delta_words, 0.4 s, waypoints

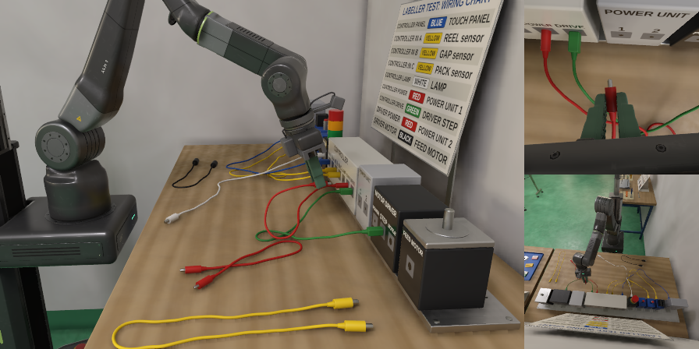R 117 283 849, 34 94 8, 21 1 -98, 11. Base. Camera 1242, 0 30 95, 100 1 0

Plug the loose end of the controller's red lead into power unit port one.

R right 40 down 34 near 5 cw 9 close 11 B500500500
